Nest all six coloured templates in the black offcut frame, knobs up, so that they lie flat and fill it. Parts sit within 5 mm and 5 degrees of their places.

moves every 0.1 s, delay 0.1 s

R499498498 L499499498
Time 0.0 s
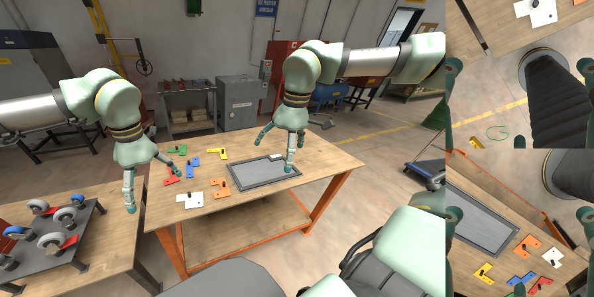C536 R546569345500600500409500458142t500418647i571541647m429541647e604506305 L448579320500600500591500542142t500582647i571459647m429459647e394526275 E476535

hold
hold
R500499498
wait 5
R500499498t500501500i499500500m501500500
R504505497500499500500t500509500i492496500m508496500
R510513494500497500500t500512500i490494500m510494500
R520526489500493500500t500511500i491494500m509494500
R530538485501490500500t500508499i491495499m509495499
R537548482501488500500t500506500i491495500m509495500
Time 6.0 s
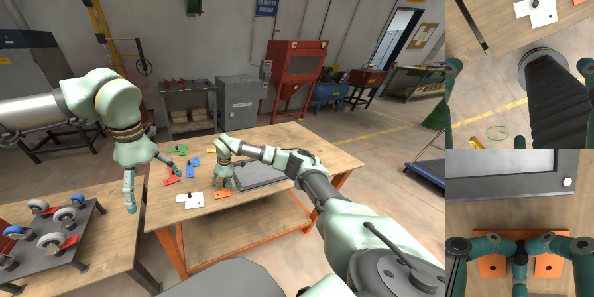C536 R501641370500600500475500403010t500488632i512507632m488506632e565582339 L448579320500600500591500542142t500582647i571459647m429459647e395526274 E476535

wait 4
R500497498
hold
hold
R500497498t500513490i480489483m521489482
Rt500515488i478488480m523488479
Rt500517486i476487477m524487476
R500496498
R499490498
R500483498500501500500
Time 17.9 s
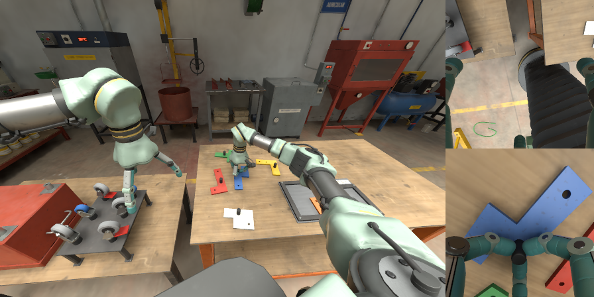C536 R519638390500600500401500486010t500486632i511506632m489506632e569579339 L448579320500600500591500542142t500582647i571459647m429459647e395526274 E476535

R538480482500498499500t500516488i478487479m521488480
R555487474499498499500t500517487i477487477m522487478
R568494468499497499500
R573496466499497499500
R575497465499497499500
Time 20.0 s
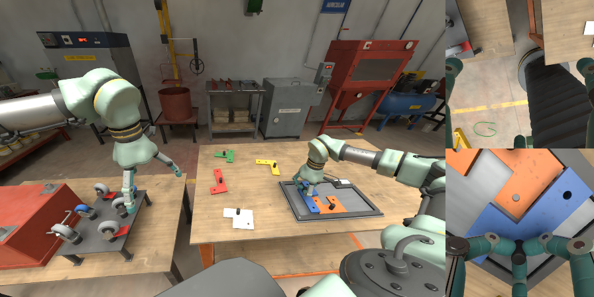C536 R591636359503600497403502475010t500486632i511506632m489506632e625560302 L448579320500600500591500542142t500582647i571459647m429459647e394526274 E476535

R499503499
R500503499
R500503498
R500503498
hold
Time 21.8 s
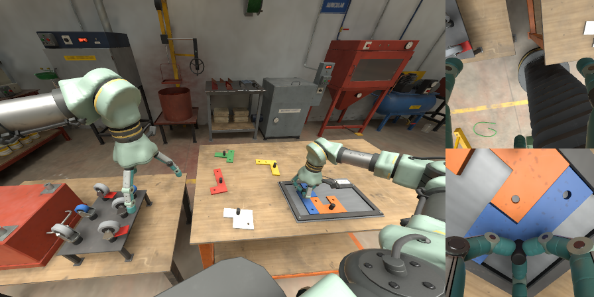C536 R591639359503600497403503475011t500485632i511506632m489506632e625561302 L448579320500600500591500542142t500582647i571459647m429459647e394526275 E476535

R499498499t500497500i503502500m497502500
R499494499t500493500i508504500m493504500
R500482499i507504500
R498470498t500497500
R491468500500501500500
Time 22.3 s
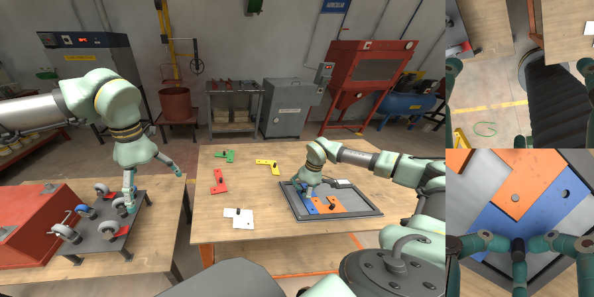C536 R591638359504600497403503475026t500478632i518510633m482510632e625561302 L448579320500600500591500542142t500582647i571459647m429459647e394526275 E476535

R479473502500503500500
R458484506500505501500
R439492511501507501500
R425497514501508501500
R419498515501508500500
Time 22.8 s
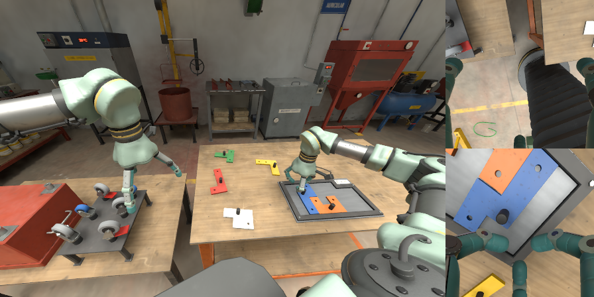C536 R579628361503600497402502480029t500477632i520511633m480511632e621563308 L448579320500600500591500542142t500582647i571459647m429459647e394526275 E476535

R416498514501509500500
R416498514501509500500
R416498514501509501500
R417498514502509501500
R417498514502509501500
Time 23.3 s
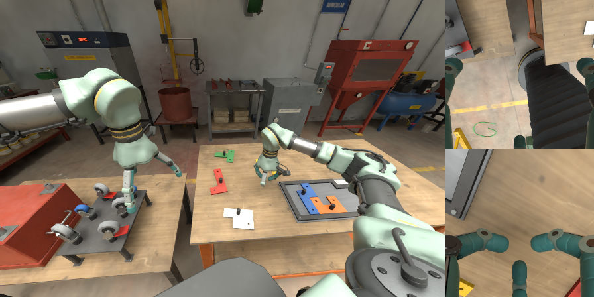C536 R544628368502600498400502493029t500477632i520511633m480511632e599574327 L448579320500600500591500542142t500582647i571459647m429459647e394526274 E476535

R417499514502509501500e428506532
R418503514501509501500e426501528
R423507513501508501500e428502521
R439510510501506501500e441501514
R458510506501504501500e458500508
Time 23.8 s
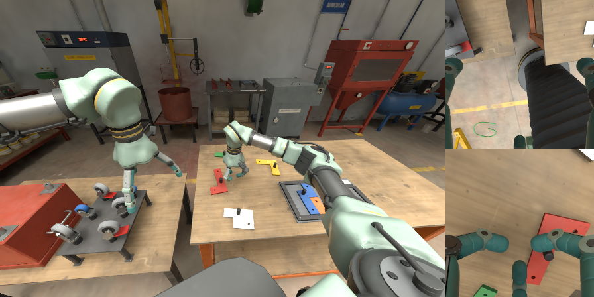C536 R508629374501600499400501507029t500477632i520511633m480511632e569577340 L448579320500600500591500542142t500582647i571459647m429459647e395526274 E476535

R478506503
R491502500
hold
hold
hold
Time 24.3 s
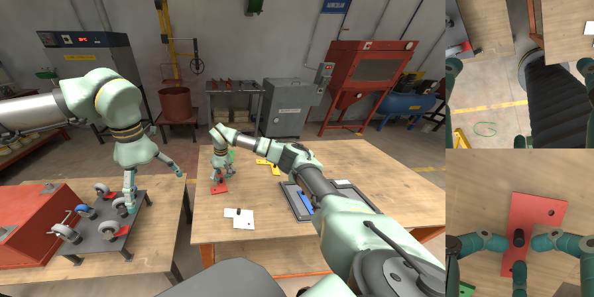C536 R497633376500600499401500510029t500477632i520511633m480511632e559577342 L448579320500600500591500542142t500582647i571459647m429459647e395526274 E476535

R500506499t500505500i496498500m503498500
R500514499m504498500
R500520499t500505500i496498500
R500520499501501500500t500503501i496497500m504498501
R500513498t500503501i496497500m504498501
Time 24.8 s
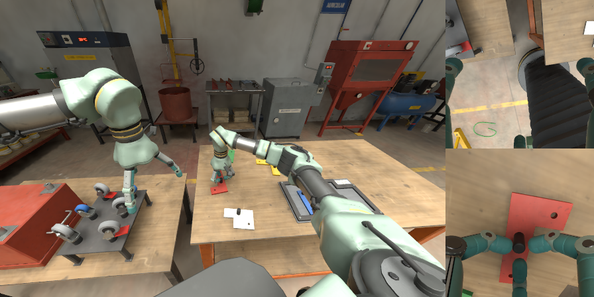C536 R497637376500600499401500510021t500482632i516510633m484509632e559579341 L448579320500600500591500542142t500582647i571459647m429459647e395526275 E476535

R500506498t500503500i496497500m504498500
Rt500504500i495498500m505497500
Rt500499500i495498500m502498500
R500499499t500503497i495497496m505497496
Rt500511491i486492487m515492487
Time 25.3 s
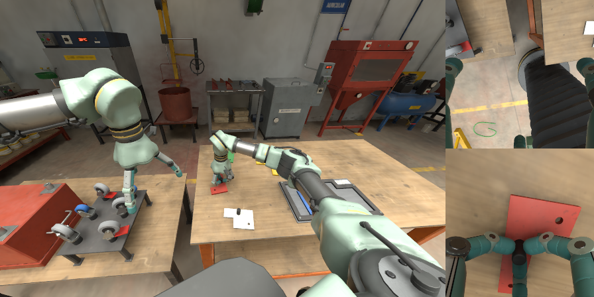C536 R497640376500600500401500511013t500485633i512507634m487507634e558581341 L448579320500600500591500542142t500582647i571459647m429459647e395526275 E476535

Rt500518486i479488478m522488478
Rt500518486i478487477m523487477
Rt500517487i478487478m523487478
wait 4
R501497499
hold
hold
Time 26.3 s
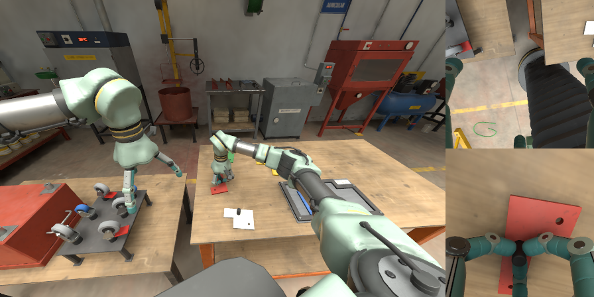C536 R497641376500600500401500511010t500487632i511506632m488507632e559582340 L448579320500600500591500542142t500582647i571459647m429459647e395526274 E476535

hold
R500489498
R501480498500498500500
R506465497500493500500
R514454495500484500500
R529457491500470500500
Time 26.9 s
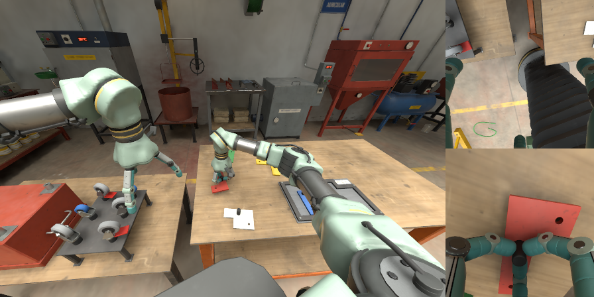C536 R498636376500600500400500508010t500487632i511506632m488507632e560578341 L448579320500600500591500542142t500582647i571459647m429459647e395526274 E476535

R544468488500456499500
R555483486499446499500
R559491485499441499500
R560495485499439500500
R560497484499439500500
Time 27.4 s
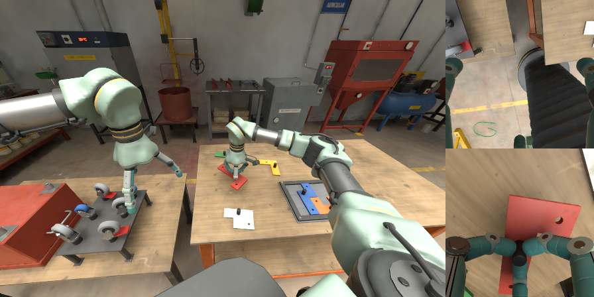C536 R516624372501600500415501448010t500487632i511506632m489507632e578567339 L448579320500600500591500542142t500582647i571459647m429459647e395526274 E476535

R560497484499439500500
R560497484499439500500
R560496485499438500500
R560497485499438499500
R559497485499438499500
